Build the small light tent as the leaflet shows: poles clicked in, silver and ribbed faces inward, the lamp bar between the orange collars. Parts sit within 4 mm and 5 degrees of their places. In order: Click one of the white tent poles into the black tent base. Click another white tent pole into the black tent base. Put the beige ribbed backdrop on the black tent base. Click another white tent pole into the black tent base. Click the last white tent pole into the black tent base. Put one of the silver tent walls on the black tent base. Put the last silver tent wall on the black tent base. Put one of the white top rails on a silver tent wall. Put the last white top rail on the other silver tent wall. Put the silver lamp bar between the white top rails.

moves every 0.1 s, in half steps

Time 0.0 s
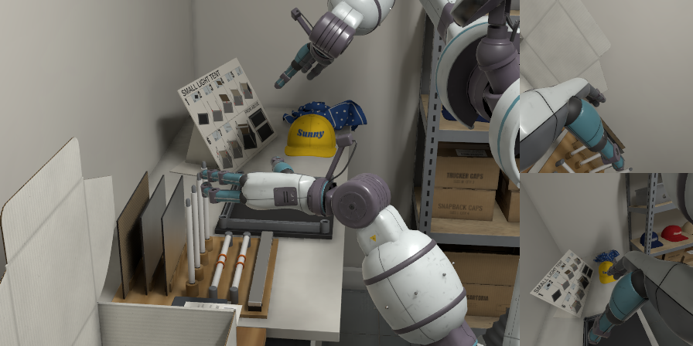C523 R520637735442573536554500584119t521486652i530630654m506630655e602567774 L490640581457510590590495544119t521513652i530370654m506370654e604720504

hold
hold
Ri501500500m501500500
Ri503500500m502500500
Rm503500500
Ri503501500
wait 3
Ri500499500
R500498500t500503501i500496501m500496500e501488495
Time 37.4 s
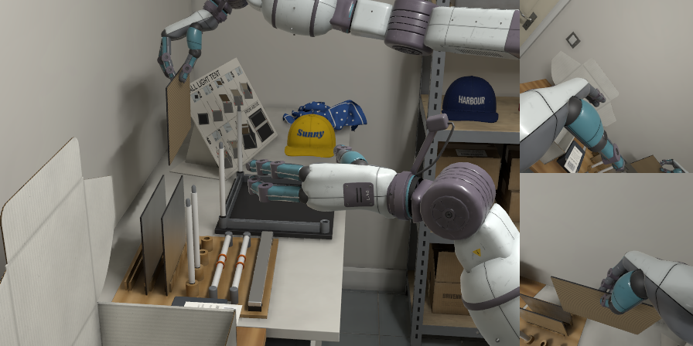C523 R450628708490592462401495513000t521548653i534566654m509567654e588597692 L513609515459510591591495541119t521513652i530370654m506370654e631691450

R567546585e552518536
R563556579e548520530
R560568573e542524524
R554580563e534528517
R545590555e527532510
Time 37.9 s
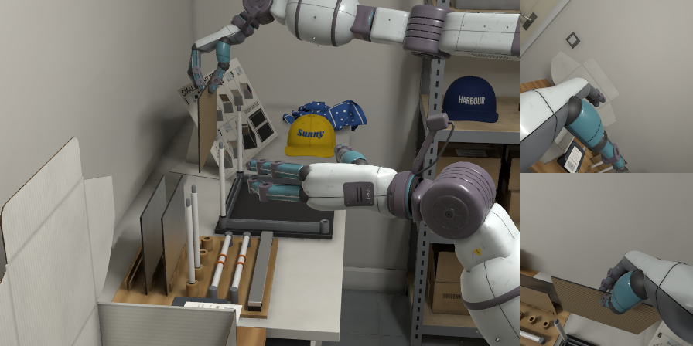C523 R466643727490592462401495513000t521548653i534566654m509567654e599603700 L513609515459510591591495541119t521513652i530370654m506370654e631691450

R535600542e515536502
R525602530e507538496
R516592519e498534489
R508578509e492528486
R504562502
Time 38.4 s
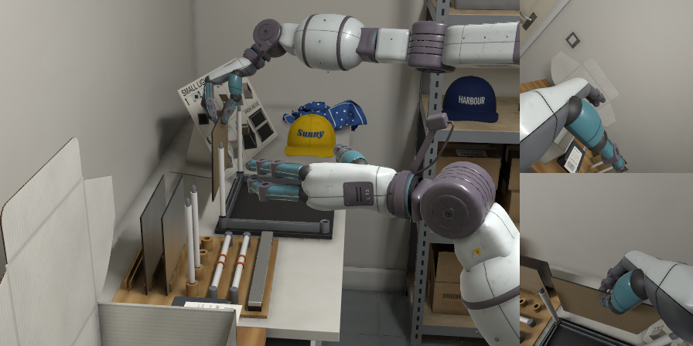C523 R471666734490592462401495513000t521548653i534566654m509567654e600611698 L513609515459510591591495541119t521513652i530370654m506370654e631691450

R500544500
R501526502
hold
hold
hold
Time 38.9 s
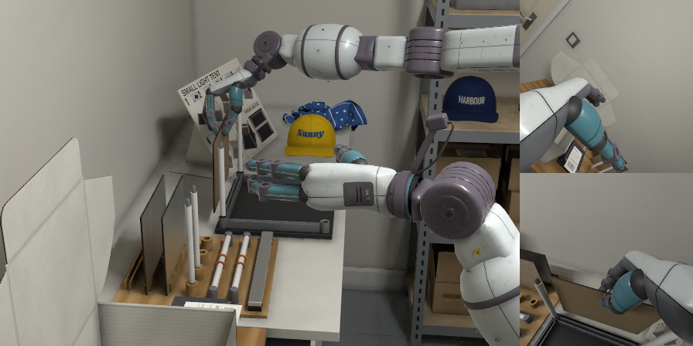C523 R472672734490592462401495513000t521548653i534566654m509567654e599614697 L513609515459510591591495541119t521513652i530370654m506370654e631691450

hold
R511504496501502497500
R524510493501506497500
R534508494
R531504498
R520502498
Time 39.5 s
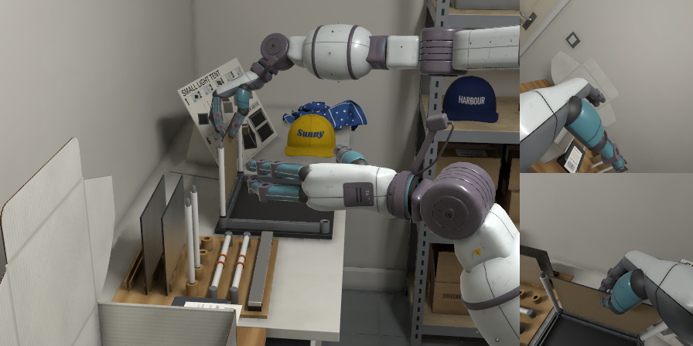C523 R477673734490592463401496516000t521548653i534566654m509567654e609614703 L514609515459510591591495541119t521513652i530370654m506370654e631691450

R508510498
R501516497
R499522498
R500526500
R501526502
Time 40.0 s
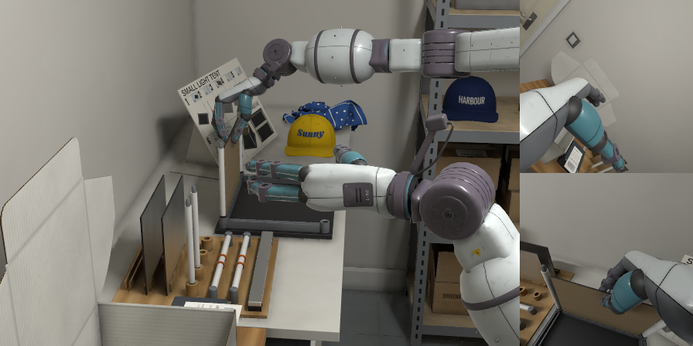C523 R478678733490592463401496516000t521548653i534566654m509567654e610616702 L513609515459510591591495541119t521513652i530370654m506370654e631691450

R501518502
hold
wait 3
R500502500t501511496i499494498m499495498
R500500500t499500500i500499500m500499500
Rt500499500i500501500m500501500
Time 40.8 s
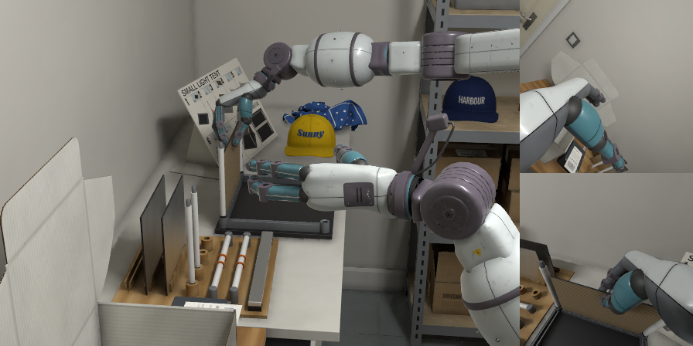C523 R478680733490592463401496516000t521547653i534566655m509567654e609617702 L513609515459510591591495541119t521513652i530370654m506370654e631691450

hold
Rt500500499i500501500m500501500
Ri500501500m500501500
Rt500496500i500506500m500506500
Rt500490501i500512500m500511500
Rt500491501i500510500m500509500
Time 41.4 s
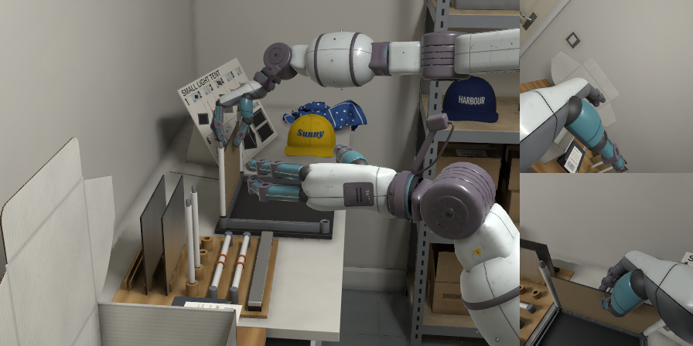C523 R478680733490592463401496516012t521541653i534573655m509574654e609617702 L513609515459510591591495541119t521513652i530370654m506370654e631691450

Rt500496500
R500496500t500501500i499500500m500500501
R500470500i500499500m500499500
R499436498i500499500m500499500
R499406494e520456521
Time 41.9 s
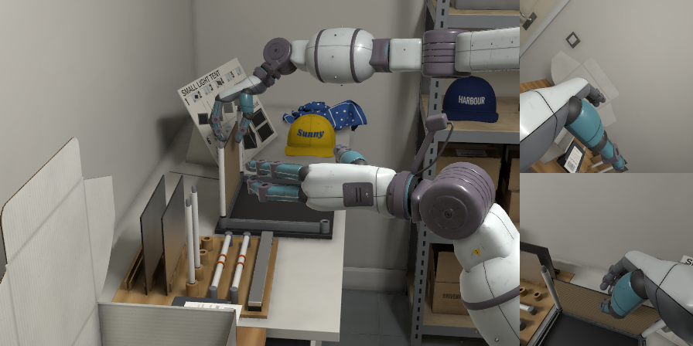C523 R478674733490592463401496516019t521538653i534578655m509578654e611615703 L513609515459510591591495541119t521513652i530370654m506370654e631691450

R500398484
R496424451504500500500
R491458412507502500500
R489484385509502499500
R487488382509504499500
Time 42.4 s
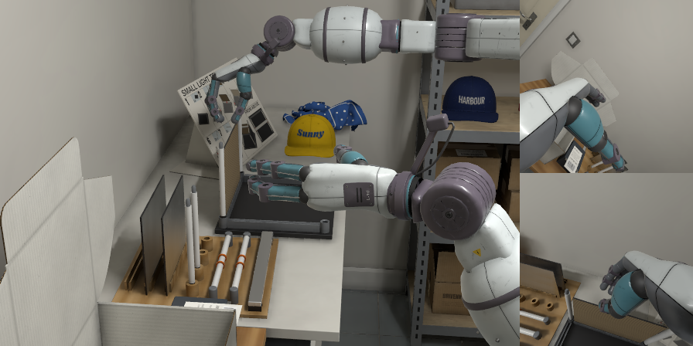C523 R477658718490594467402495517019t521538653i534578655m509578654e619607709 L513609515459510591591495541119t521513652i530370654m506370654e631691450

R487488382509504499500
R486492383510504501500e502488503
R486494383510502501500e492492498
R483496382512502500500e481498492
R481498383512504500500
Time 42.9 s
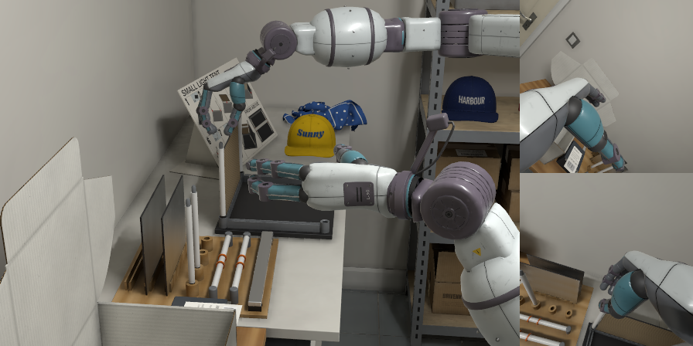C523 R473656689489597477402493520019t521538653i534578655m509578654e619605709 L513609515459510591591495541119t521513652i530370654m506370654e631691450

R478502382512504500500
R480502384513504499500
R478506382516504500500
R477508383516504500500
R477510383516504500500e437522461
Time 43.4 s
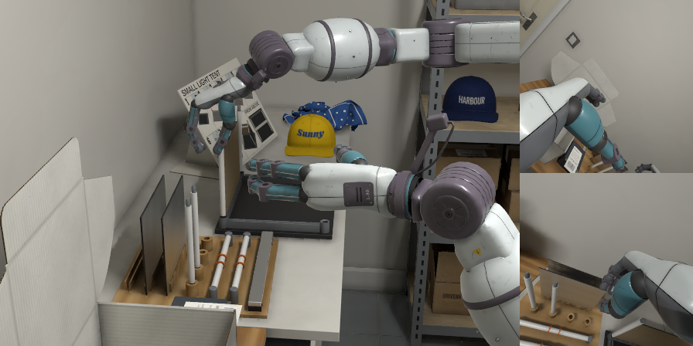C523 R468657661488599489403491523019t521538653i534578655m509578654e608610703 L513609515459510591591495541119t521513652i530370654m506370654e631691450

R478510390516506500500e435518457
R480510396514504501500
R483508413512504500500
R486508429511504498500
R489508451
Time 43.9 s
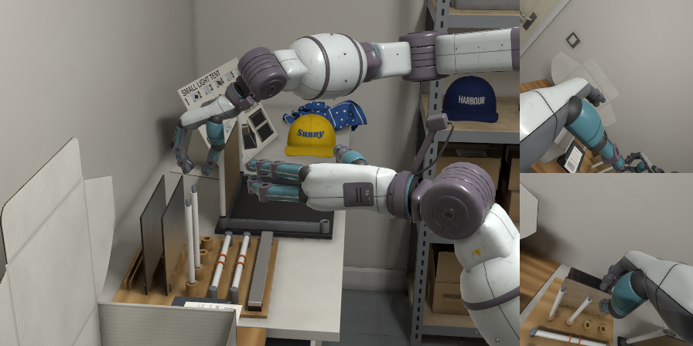C523 R463660637488599501404488526019t521538653i534578655m509578654e593615692 L513609515459510591591495541119t521513652i530370654m506370654e631691450

R491506466504500500500
R497504483503500501500
hold
hold
hold
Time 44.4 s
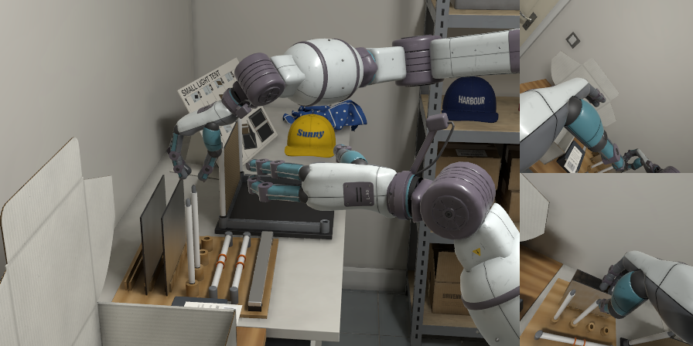C523 R462660633488599503404487526019t521538653i534578655m509578654e590616690 L513609515459510591591495541119t521513652i530370654m506370654e631691450

hold
R498518501502500499500t500503500i500497500m500497500
R498536501t500505500i500495500m500495500
R500548500i500495500
R500540500t500505500i500495500m500495500e502510499
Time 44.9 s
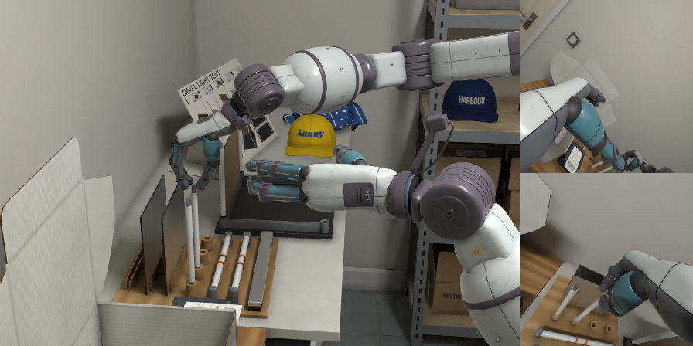C523 R462667633488599504404488526010t521543653i534573655m509573654e590619689 L513609515459510591591495541119t521513652i530370654m506370654e631691450

R501524502t500504500i500495500m500495500e502502499
Rt500504500i500495500m500495500e500498500
R500500500t500504500i500494500m500495500
Rt500505500i500495500m500495500
Rt500501499i499499499m500500499
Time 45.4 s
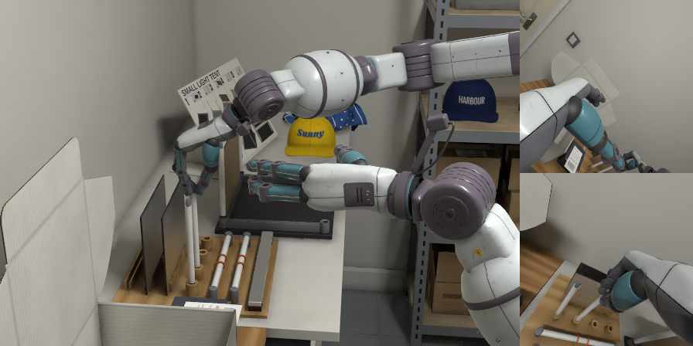C523 R462669633488599504404488526000t521548654i534567655m509567655e590619689 L514609515459510591591495541119t521513652i530370654m506370654e631691450

Rt501504498i499498498m500499498
Rt501505498
Rm500498499
hold
hold
R500464500
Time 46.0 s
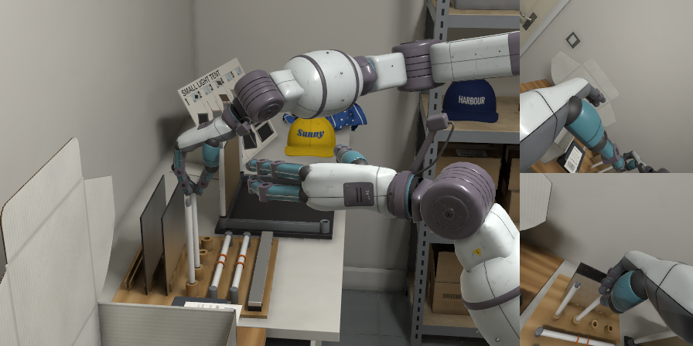C523 R462669633488599504404488526000t522549653i534567654m509567654e590619689 L513609515459510591591495541119t521513652i530370654m506370654e631691450

R501428502
R504396507
R516406519
R534434549e535462539
R557472580e567466558
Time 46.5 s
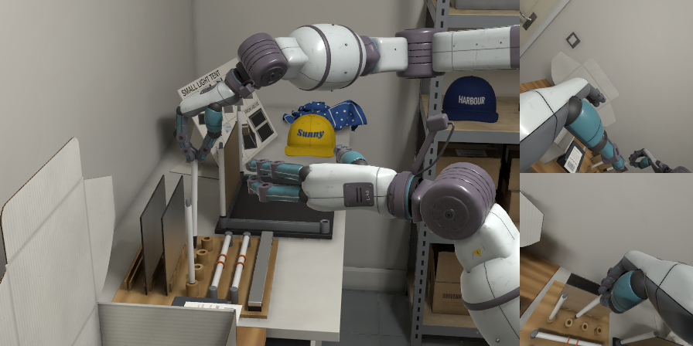C523 R465650637488599504404487526000t522549653i534567654m509567654e593612693 L513609515459510591591495541119t521513652i530370654m506370654e631691450

R570494601e588470566
R573496603e594470563
R571496600e595466557
R570498598e596464552
R567494597e595460546
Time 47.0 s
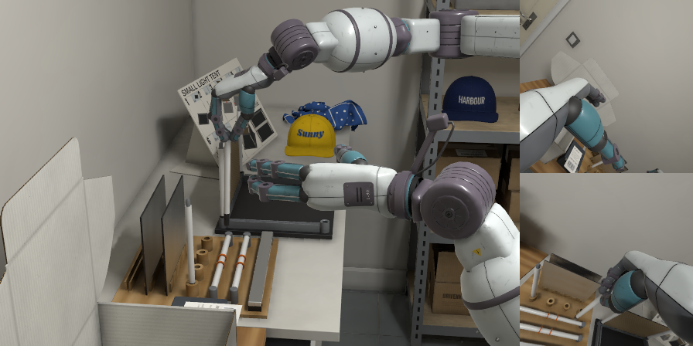C523 R482648662488599504404487526000t522549653i534567654m509567654e616604708 L513609515459510591591495541119t521513652i530370654m506370654e631691450

R569498599e597456542
R571498600
R570496601
R570498601
R569500599
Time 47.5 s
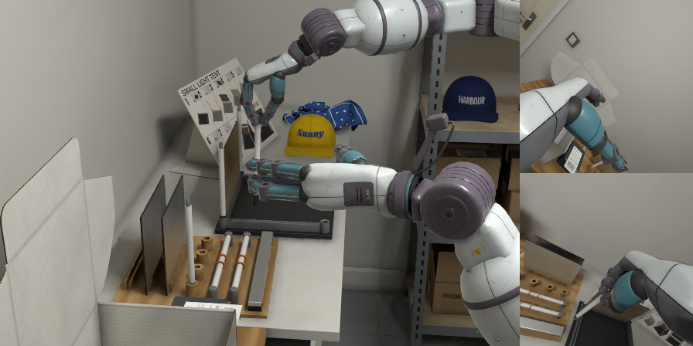C523 R500648687488599504404487526000t522549653i534567654m509567654e640592717 L513609515459510591591495541119t521513652i530370654m506370654e631691450

R569502599
R569502599502502499500
R567504600
R567508600
R565508601
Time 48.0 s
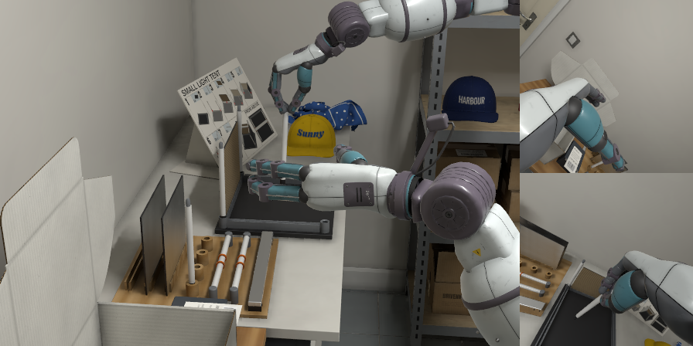C523 R517649711488599505404487526000t522549653i534567654m509567654e660579719 L513609515459510591591495541119t521513652i530370654m506370654e631691450

R565510601e561462496
R565512601e555468495
R565514601502500499500
R565514601
R564516599502500499500
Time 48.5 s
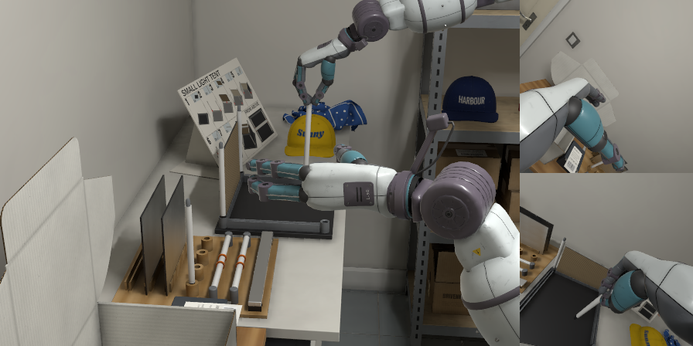C523 R533652737489599506404488526000t522549653i534567654m509567654e674570718 L513609515459510591591495541119t521513652i530370654m506370654e631691450

R561516598502500499500
R557514592
R549514578
R540512562502500499500
R526512543
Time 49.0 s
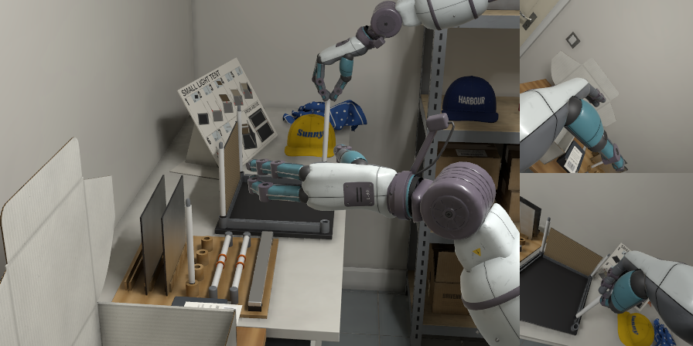C523 R546656758489599507404488525000t522549653i534567654m509567654e679567717 L513609515459510591591495541119t521513652i530370654m506370654e631691450

R515514526
hold
hold
R500500500
hold
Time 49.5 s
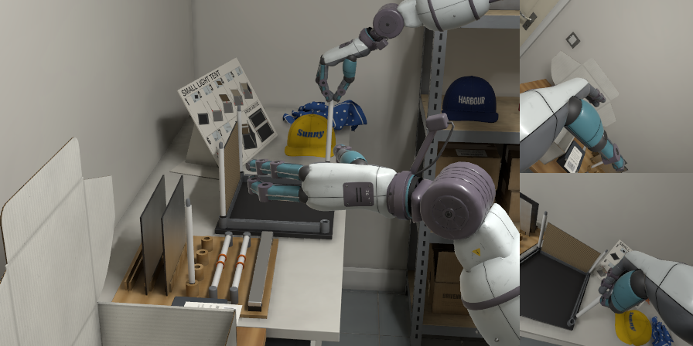C523 R548657761490599507404488525000t522549653i534567654m509567654e680567717 L513609515459510591591495541119t521513652i530370654m506370654e631691450

hold
R504508500
R509514499499500498500
R507516500
R503514501
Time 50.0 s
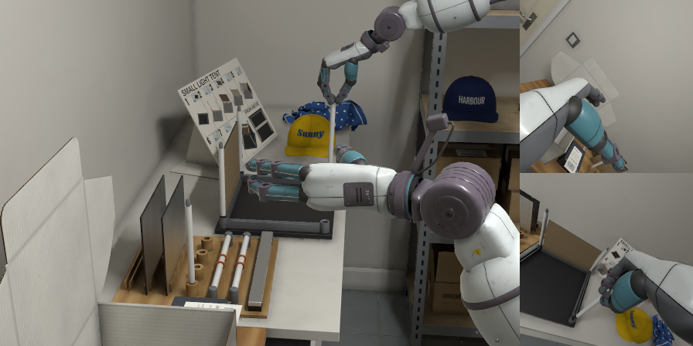C523 R549660761490599507404489525000t522549653i534567654m509567654e680567717 L513609515459510591591495541119t521513652i530370654m506370654e631691450

R500516500
R500518500
R498520501
R497522502
R497516502
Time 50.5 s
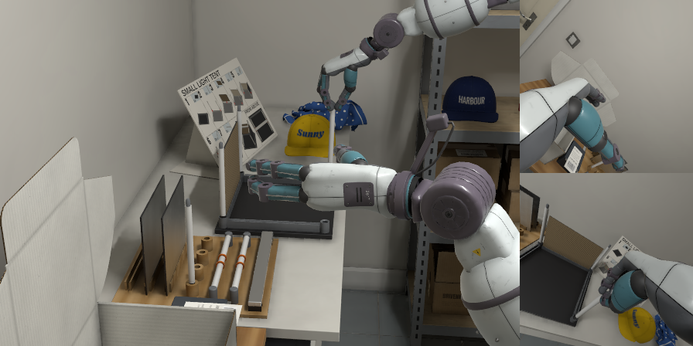C523 R549665761490599507404489525000t522549653i534567654m509567654e678568717 L513609515459510591591495541119t521513652i530370654m506370654e631691450

hold
hold
hold
R497508499
R498516501
R498524501
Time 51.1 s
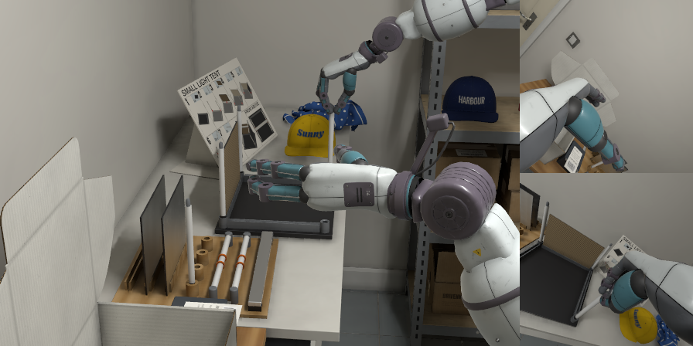C523 R549667761490599507404489525000t522549653i534567654m509567654e677569718 L513609515459510591591495541119t521513652i530370654m506370654e631691450

R498522501
R500520500
R502524499
R501524502
hold
R501512502
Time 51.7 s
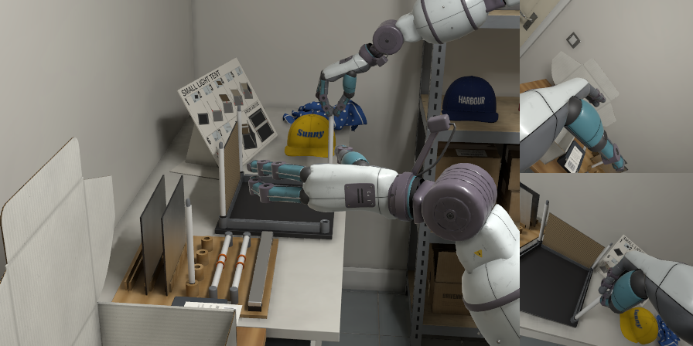C523 R548668761489599507404488526000t522549653i534567654m509567653e676570718 L514609514459510591591495541119t521513652i530370654m506370654e631691450

R501502502
R501496502
R500490500e507504500
R500490500
hold
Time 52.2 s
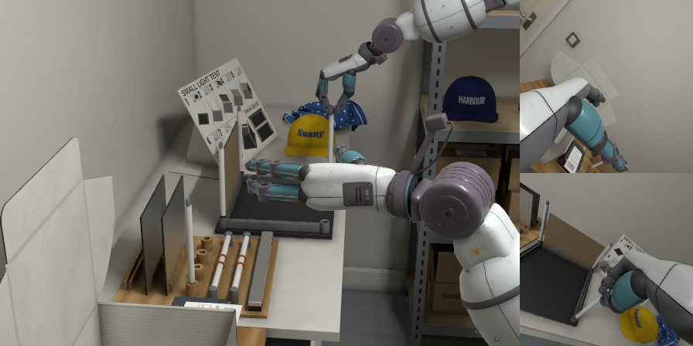C523 R549667761490599507404489526000t522549653i534567654m509567654e677570718 L513609515459510591591495541119t521513652i530370654m506370654e631691450

hold
hold
hold
Rt500502499i499498500m500499500
Rt500497500i500503500m500504500
Rt500491501i501509501m500509501
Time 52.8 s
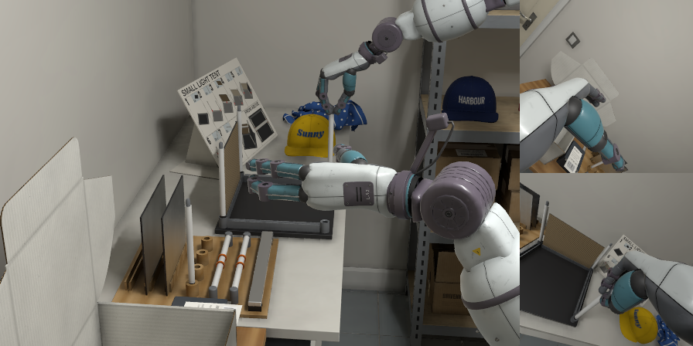C523 R549667762490599507404489525001t522548653i534569654m509568654e677570718 L513609515459510591591495541119t521513652i530370654m506370654e631691450

Rt500490501i501510501m500510501
Ri500508500m500508501
hold
Ri499501500m500501500
Ri499500500
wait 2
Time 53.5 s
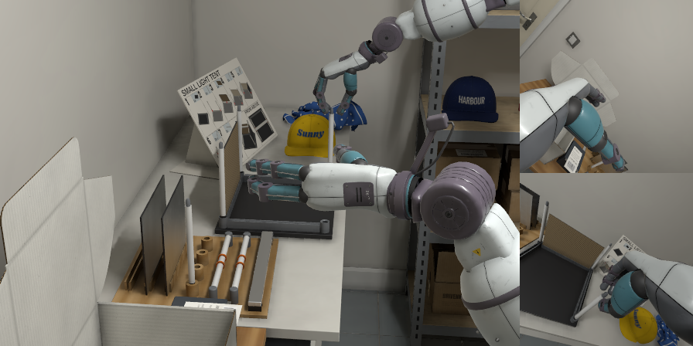C523 R549667762490599507404489525019t522539654i533578655m509578655e677570718 L513609515459510591591495541119t521513652i530370654m506370654e631691450

R500466500
R496438493
R476438463
R455470425
R438492404497500499500
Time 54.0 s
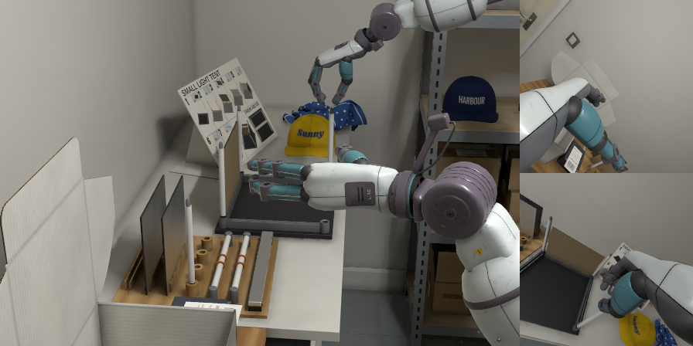C523 R543657752490599507404489526019t522539654i533578655m509578655e678567717 L514609515459510591591495541119t521513652i530370654m506370654e631691450

R434500402
R436502401
R439500402
R439498402
R439498402499500503500
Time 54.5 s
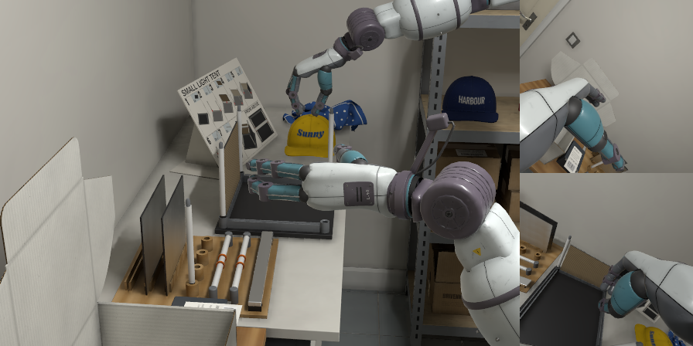C523 R527656728490599506404489526019t522539654i533578655m509578655e669572719 L514609515459510591591495541119t521513652i530370654m506370654e631691450

R438500400
R438502400
R438500400
R439500402
R438502400498500501500
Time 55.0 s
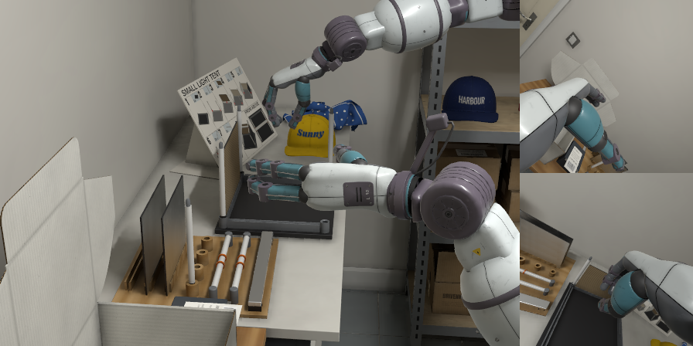C523 R512656703489599505404488526019t522539654i533578655m509578655e655583719 L513609515459510591591495541119t521513652i530370654m506370654e631691450

R439504399
R440504400
R440502400e421548484
R440502400e415546479
R439502399e416544476
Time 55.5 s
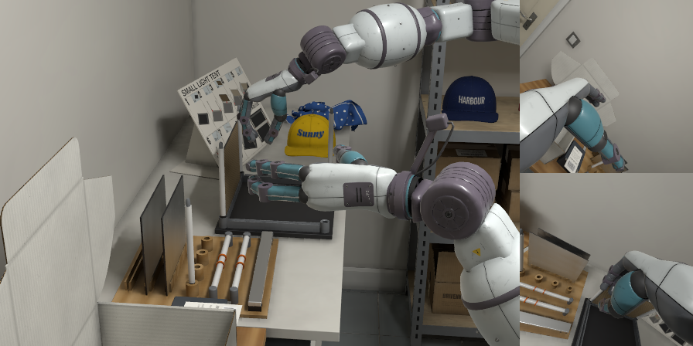C523 R497657678489599505404488527019t522539654i533578655m509578655e636596716 L513609515459510591591495541119t521513652i530370654m506370654e631691450

R440504400
R440508400
R441504398
R441506398
R442504399
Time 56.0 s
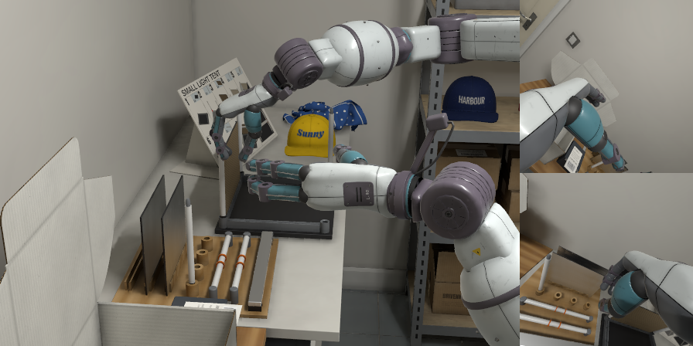C523 R482658653489599505404488527019t522539654i533578655m509578655e614607707 L513609515459510591591495542119t521513652i530370654m506370654e631691450

R440504400e414532446
R442504399e415526444
R442506399e417526440
R444506403498500501500e423528437
R447504411e431522439
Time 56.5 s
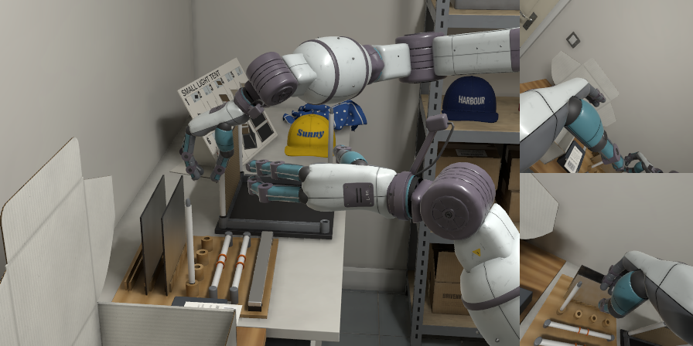C523 R467659628489599504404488527019t522539654i533578655m509578655e592615692 L513609515459510591591495542119t521513652i530370654m506370654e631691450

R456500426
R466506439
R477504458501500502500
R484502473
R493502488
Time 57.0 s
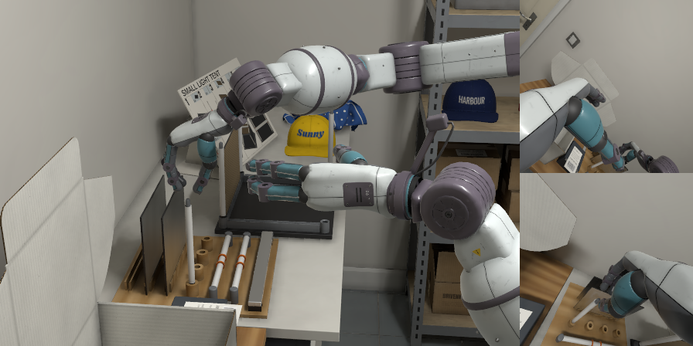C523 R460660616489599504404488527019t522539654i533578655m509578655e582618681 L513609515459510591591495541119t521513652i530370654m506370654e631691450

hold
hold
hold
R500518500t500504500i500496500m500496500
R500536500t500506500i500495500m500494500
R501550502i500495500
